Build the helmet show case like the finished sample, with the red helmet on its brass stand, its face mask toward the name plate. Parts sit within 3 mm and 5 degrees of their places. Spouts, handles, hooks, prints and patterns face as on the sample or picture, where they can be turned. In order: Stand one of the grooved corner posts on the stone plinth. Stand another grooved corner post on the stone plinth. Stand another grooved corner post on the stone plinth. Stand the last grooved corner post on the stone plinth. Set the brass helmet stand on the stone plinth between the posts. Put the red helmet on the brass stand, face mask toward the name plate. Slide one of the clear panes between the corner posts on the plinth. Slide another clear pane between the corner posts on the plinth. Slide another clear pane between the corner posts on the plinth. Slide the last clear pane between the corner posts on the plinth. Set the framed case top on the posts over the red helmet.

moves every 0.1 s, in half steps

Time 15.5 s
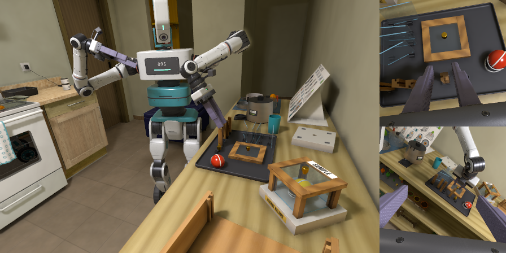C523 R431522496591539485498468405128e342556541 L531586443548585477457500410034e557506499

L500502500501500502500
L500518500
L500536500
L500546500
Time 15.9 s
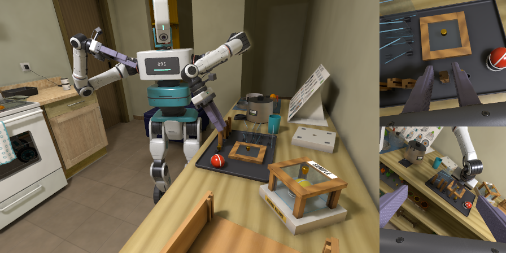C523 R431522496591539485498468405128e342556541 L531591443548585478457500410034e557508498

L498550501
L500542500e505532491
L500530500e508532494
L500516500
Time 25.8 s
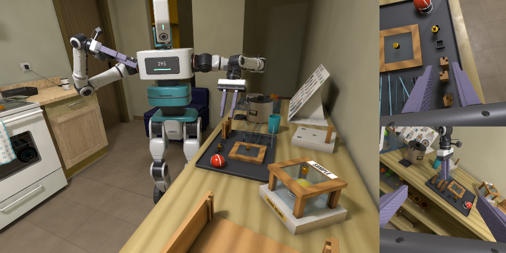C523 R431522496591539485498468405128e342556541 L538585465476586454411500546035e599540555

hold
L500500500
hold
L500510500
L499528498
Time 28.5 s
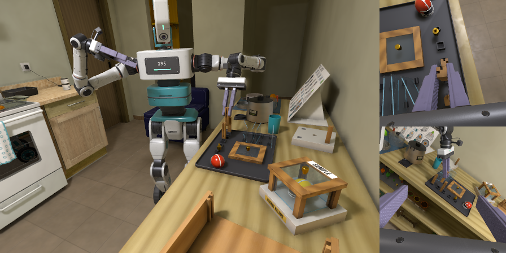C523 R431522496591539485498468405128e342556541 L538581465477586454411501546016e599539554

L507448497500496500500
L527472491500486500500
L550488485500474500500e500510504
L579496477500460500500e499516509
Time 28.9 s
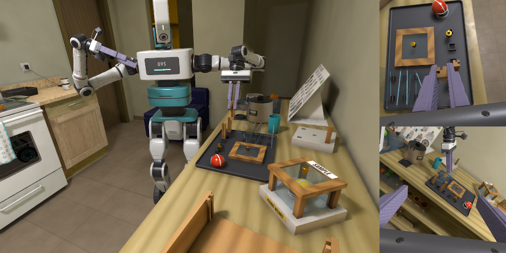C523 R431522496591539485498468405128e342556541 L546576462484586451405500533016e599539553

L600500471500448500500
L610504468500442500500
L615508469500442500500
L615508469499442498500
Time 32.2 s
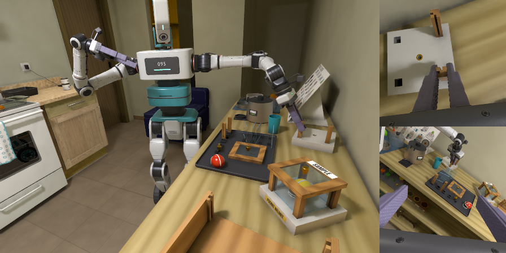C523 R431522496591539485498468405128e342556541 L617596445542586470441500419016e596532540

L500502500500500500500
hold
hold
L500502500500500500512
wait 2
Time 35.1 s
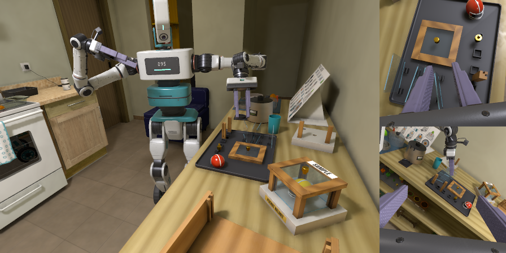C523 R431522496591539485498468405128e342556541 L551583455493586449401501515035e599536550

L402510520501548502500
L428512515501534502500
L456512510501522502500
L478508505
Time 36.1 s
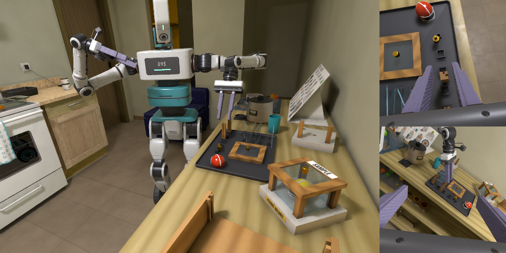C523 R431522496591539485498468405128e342556541 L534586459478586453409500542035e598534547

hold
hold
L502500499
hold
L500502500
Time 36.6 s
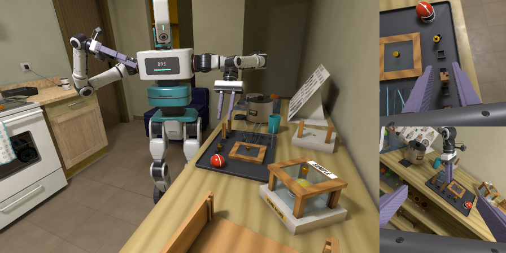C523 R431522496591539485498468405128e342556541 L534586458478586453409500542035e598534546

L500518500
L500534500500502500500
L501546502
L501550502
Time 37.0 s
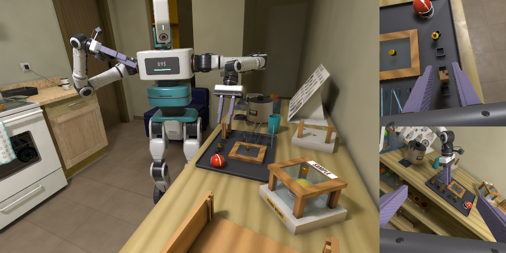C523 R431522496591539485498468405128e342556541 L534592458478586453410500543035e598535547

L500542500
L500530500
L500516500
hold
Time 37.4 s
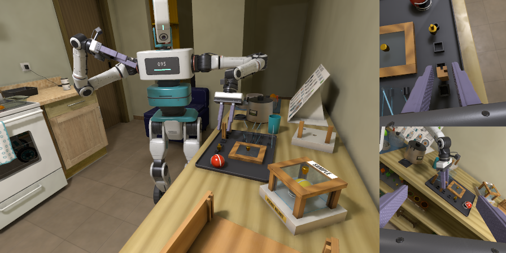C523 R431522496591539485498468405128e342556541 L534599458478586453410500543035e598535547

hold
L500500500502500499466
hold
hold
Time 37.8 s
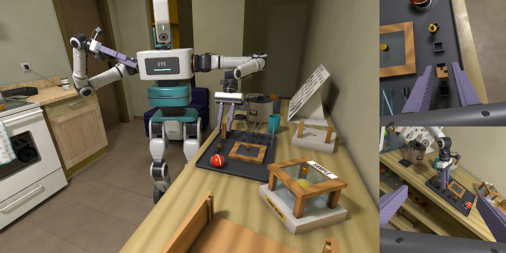C523 R431522496591539485498468405128e342556541 L534599458478586454410500543032e598535546

hold
hold
hold
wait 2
L500474500
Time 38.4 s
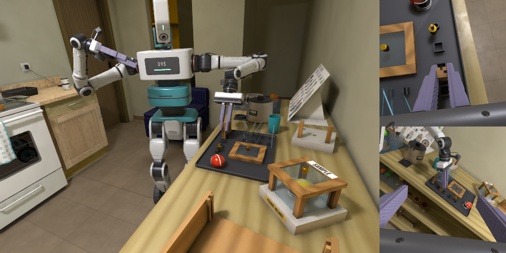C523 R431522496591539485498468405128e342556541 L534599459478586454410500543016e598535546

L502448499
L515428500500494500500
L534420499500486500500
L566430498500472500500
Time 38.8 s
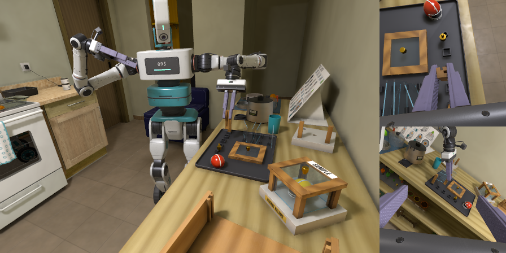C523 R431522496591539485498468405128e342556541 L540583458481586452407500536016e599535548

Re500498500 L596448496500460500500e504518531
L618470496500454500500
L627488498500450500500
L629502502502448499500
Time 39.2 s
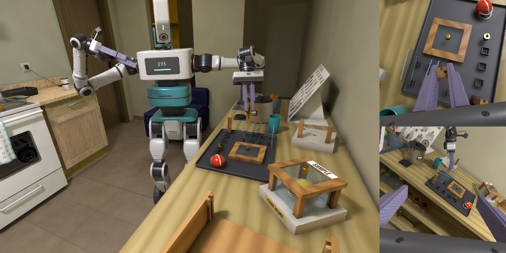C523 R431522496591539485498468405128e342556541 L566577458499586449400499501016e600539556

L630506504501448497500
L630506506501448497500e500514522
L629506508499448498500e499512513
L627508512499448498500e499506509
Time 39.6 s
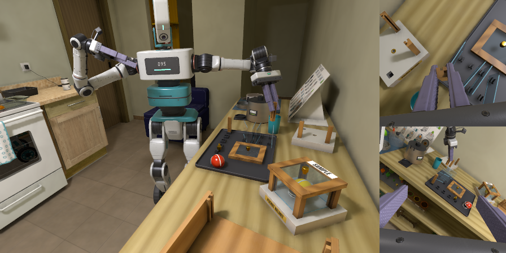C523 R431522496591539485498468405128e342556541 L594578459519586453407499462016e600541561

L627512513499448498500e500502504
L626516516499448498500
L623522518501450497500
L609530517501456497500
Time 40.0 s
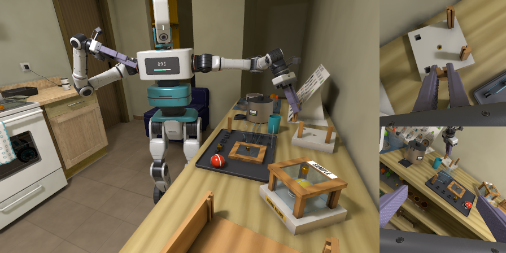C523 R431522496591539485498468405128e342556541 L622583463535586464429500430016e600541561

L591536516499462498500
L557538511499476498500
L526534504500490500500
L508522499
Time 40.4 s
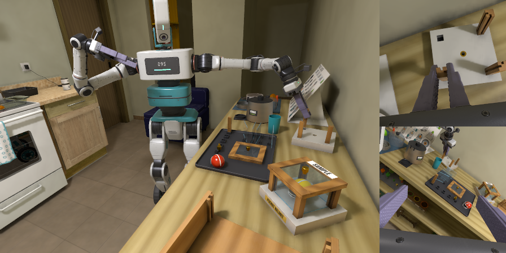C523 R431522496591539485498468405128e342556541 L633590465541586470440500420016e600540560

Le499506498
L498500501500500500500
hold
L500502500
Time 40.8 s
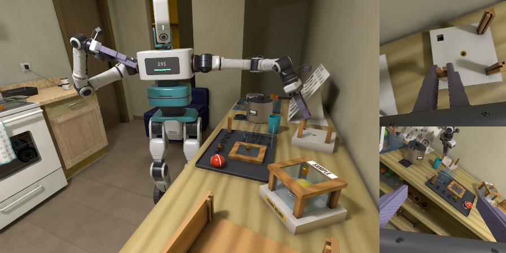C523 R431522496591539485498468405128e342556541 L633591465541586470440500420016e600541560

L497510499
L497516499499498498500
L500518500
L500516500
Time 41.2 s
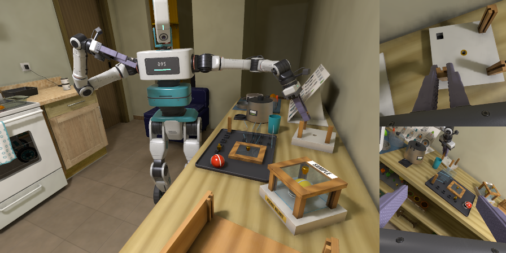C523 R431522496591539485498468405128e342556541 L633594465542586470441500419016e600541560

L500510500
hold
hold
hold
L500510500
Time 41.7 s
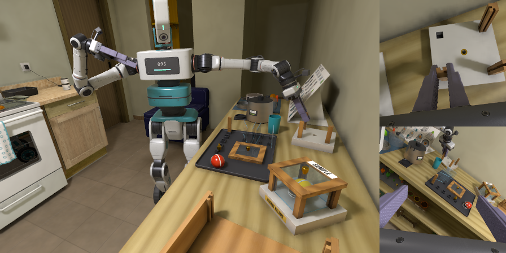C523 R431522496591539485498468405128e342556541 L633595465542586470441500419016e600540560

L500516500
L500518500
L500516500
hold
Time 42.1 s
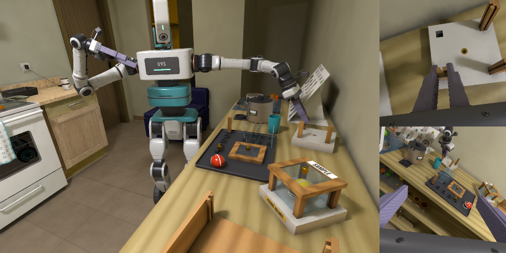C523 R431522497591539485498467405128e342556541 L632596465542585469441500419016e600540561

L500516500
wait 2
L500510500
L500504500
L500502500
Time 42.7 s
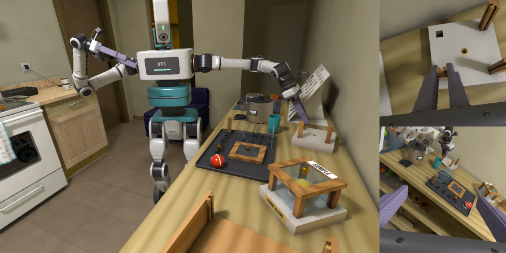C523 R431522496591539485498468405128e342556541 L632596465542585470441500419016e600540561

hold
hold
L500502500500500500512
hold
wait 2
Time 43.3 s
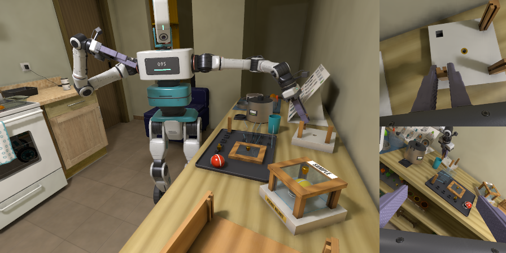C523 R431522496591539485498468405128e342556541 L632596465542585470441500419028e600540561

hold
hold
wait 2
L500476500
L500450500
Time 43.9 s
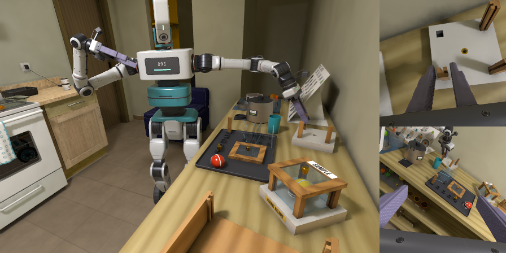C523 R431522496591539485498468405128e342556541 L633595465542585470441500419028e600540561

L498440501
L496444500500500500507
L481460497500498500500
L462478492499496498500
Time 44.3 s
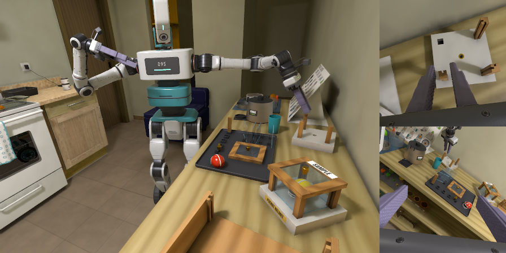C523 R431522496591539485498468405128e342556541 L631583465542586469442500419028e600539559

L435490491498494496500e498500486
L413494489497494497500e499500481
L402496489497492497500
L397502493498492496500
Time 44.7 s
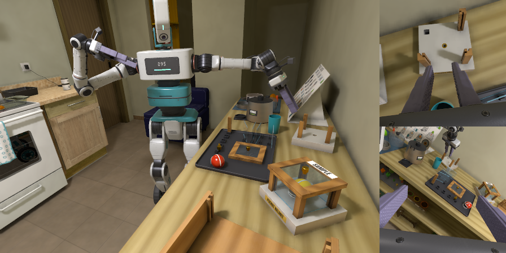C523 R431522496591540485498468405128e342556541 L613581463546584470446499416035e599538555

L397502498498492496500
L399502502498490496500
L399502508498490496500
L399504512498492496500
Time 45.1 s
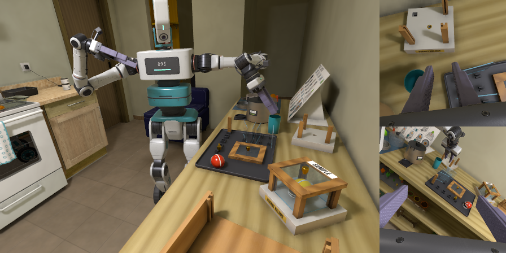C523 R431522496591540485498468405128e342556541 L590581463551581472452500413035e598533544

L399504519498492496500
L402504524498492496500e474470433
L403506528498492496500e468466429
L405506532499490498500
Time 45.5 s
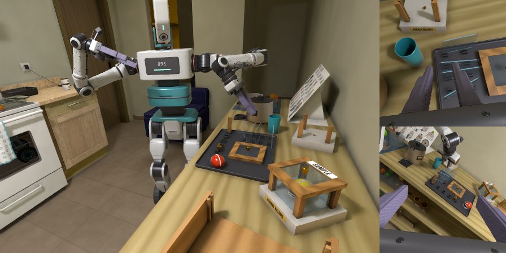C523 R431522496591540485498468405128e342556541 L568582468556578473457500410035e592527529

L406508535499490498500
L413510535499492498500e445464426
L434512528499494498500e450458443
L458510518499496498500e462468462
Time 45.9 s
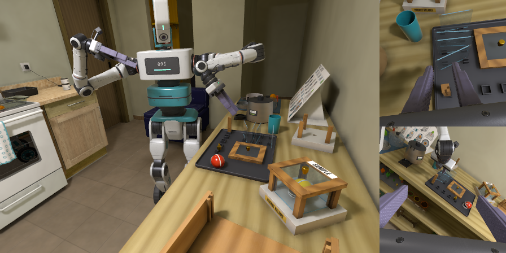C523 R431522496591539485498468405128e342556541 L550584476560576476462500408035e581519514

L480508509e481486482
hold
hold
hold
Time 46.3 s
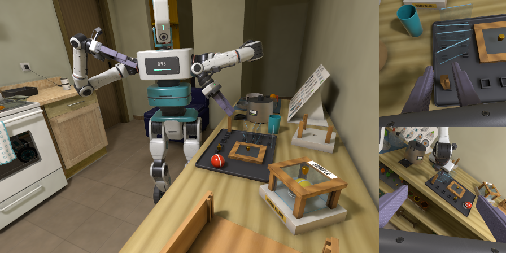C523 R431522496591539485498468405128e342556541 L547585477560576476463500407035e578518511

L500516500501498502500
L500536500
L500548500
L498550501
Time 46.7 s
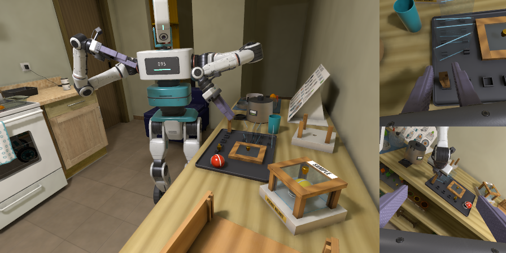C523 R431522496591539485498468405128e342556541 L548592477560577477463500407035e578520510

L498542501
L500530500
L500514500
L500504500
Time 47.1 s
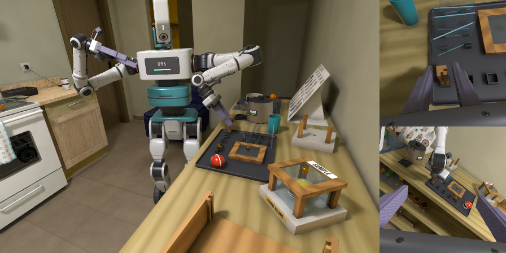C523 R431522496591540485498468405128e342556541 L547599477560577477464500407035e577523508

hold
L500500500500500500466
hold
hold
hold
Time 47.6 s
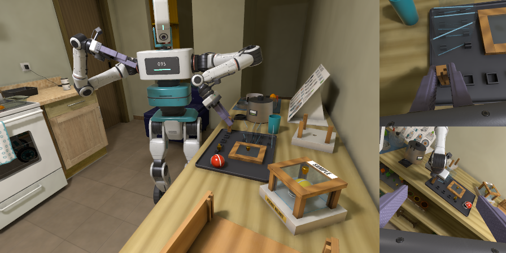C523 R431522496591539485498468405128e342556541 L547599477560577477463500407016e577523508

hold
hold
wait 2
L500474500
L504446498e508476514
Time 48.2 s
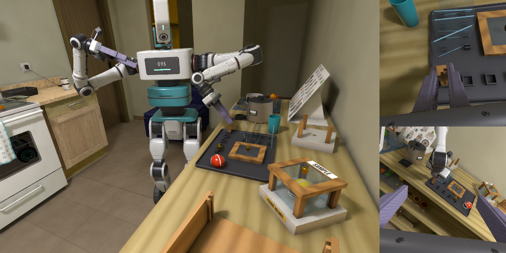C523 R431522496591539485498468405128e342556541 L547595477559577477463500407016e577523509

L517422495e521470530
L534412488500502500500e532476545
L559426480500504500500e545494561
L581446470499506498500e551512570
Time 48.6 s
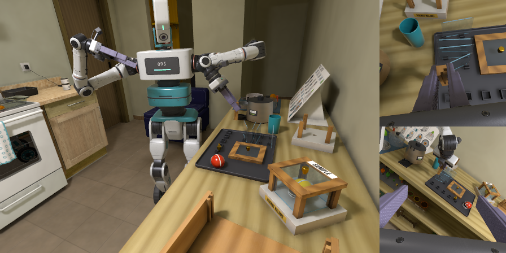C523 R431522496591539485498468405128e342556541 L557578473558578475461500408016e584518519

L596466466499506498500
L600482464499506498500
L601494466499508498500
L601502466499508498500
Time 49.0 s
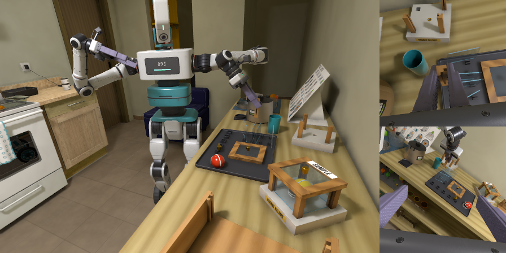C523 R431522496591539485498468405128e342556541 L579575466557578473457500410016e594526534

L603508467499508498500
L603512467499508498500
L602516470497508497500
L603518472497508497500
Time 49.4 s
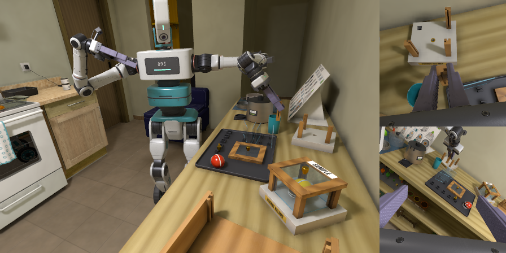C523 R431522496591539485498468405128e342556541 L602578459556577469452500412016e598534545

L605520475499508498500
L603520476499508498500
L604520478499506498500
L602520479499506498500
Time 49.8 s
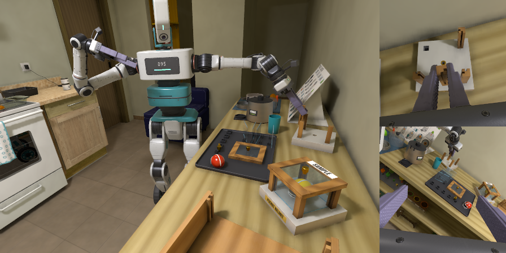C523 R431522496591539485498468405128e342556541 L625582454554577467448501415016e599537551

L603522481497508499500e499508503
L603522481497508499500e497504499
L597522483499508498500e497496488
L586520483499506498500e497490482
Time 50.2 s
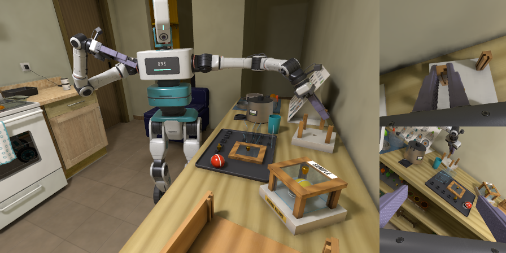C523 R431522496591539485498468405128e342556541 L647587451552577464443500418016e599537550

L560520488499504498500
L533518490
L514510496
hold
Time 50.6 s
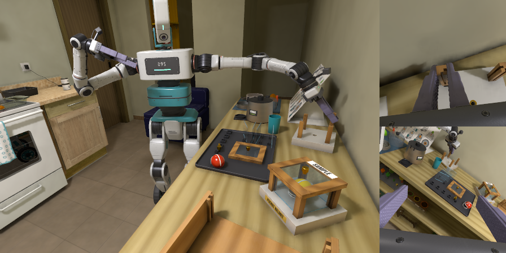C523 R431522496591539485498468405128e342556541 L654590450552577463442500419016e598536547

hold
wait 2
L499500498
L499506498
L497514497498502501500
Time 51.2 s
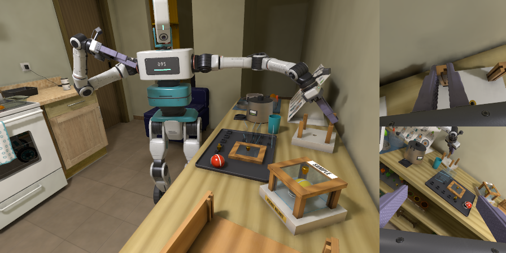C523 R431522496591539485498468405128e342556541 L654591449552577463442500419016e598535547

L497520497
L500520500
L500516500
hold
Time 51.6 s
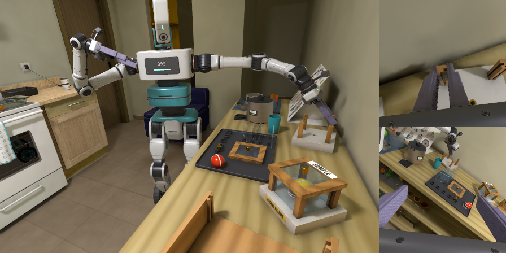C523 R431522497591539485498467405128e342556541 L653594450552576462441500419016e598536547

hold
hold
hold
L499508498
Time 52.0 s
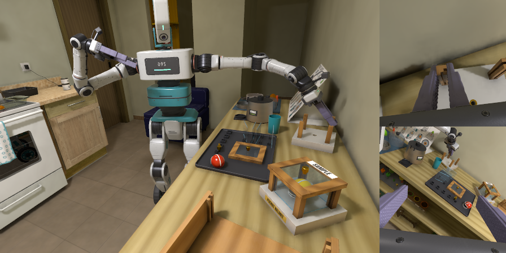C523 R431522496591539485498468405128e342556541 L654594450552577462441500419016e598536547

L499514498
L499518498
L499518498
L499516498501500502500
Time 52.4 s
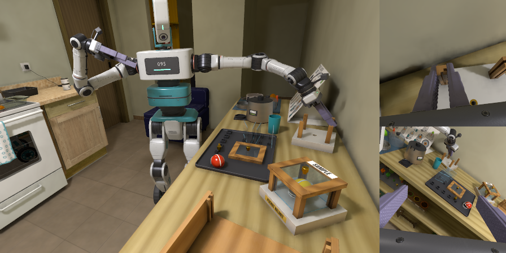C523 R430522497591539485498467405128e342556541 L653596450553576462441500419016e598535547

hold
hold
L500510500
L500504500
L499504498500500504500
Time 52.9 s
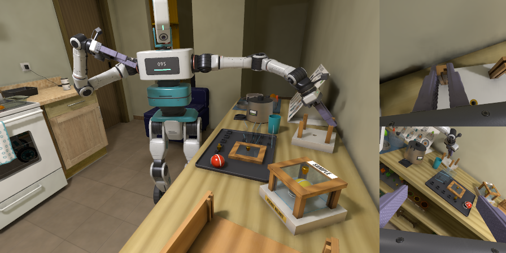C523 R431522496591539485498468405128e342556541 L653596449552576462441500419016e598536547

hold
hold
hold
L500502500500500500500
hold
hold
hold
L500500500500500500500
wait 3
L500500500500500500512
hold
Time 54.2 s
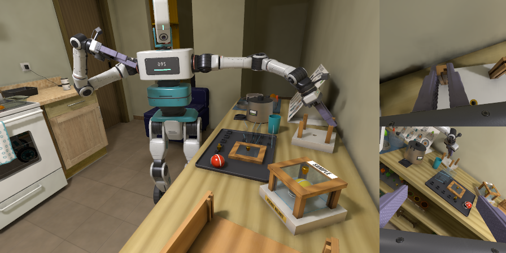C523 R431522496591539485498468405128e342556541 L654596450552577462441500419016e598536547

hold
hold
hold
hold
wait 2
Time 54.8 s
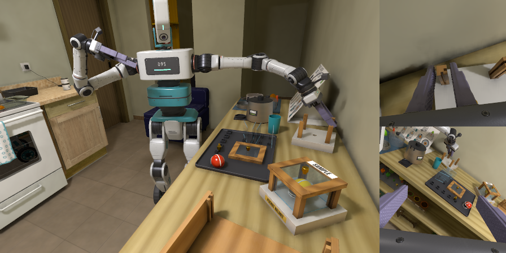C523 R431522496591539485498468405128e342556541 L654596450552577462441500419028e598536547

L499476498501500502500
L499452498
L499442498
L496446502500500500509
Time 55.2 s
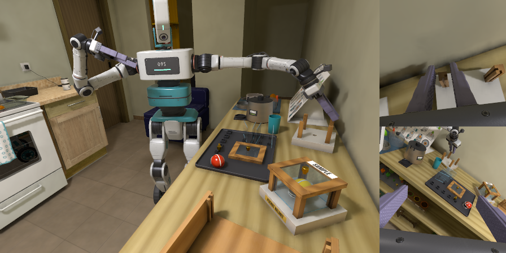C523 R431522496591539485498468405128e342556541 L653586449551577462441499419028e598535547

L480462498500504500500
L456482493501510502500
L427494487501516502500
L405500486503520501500
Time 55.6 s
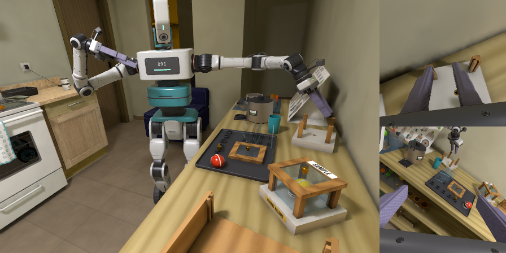C523 R431522496591539485498468405128e342556541 L641582447547578458434499425037e599536549

L395502484503520501500
L392504485503522503500
L391504483503524503500
L392506485503524503500
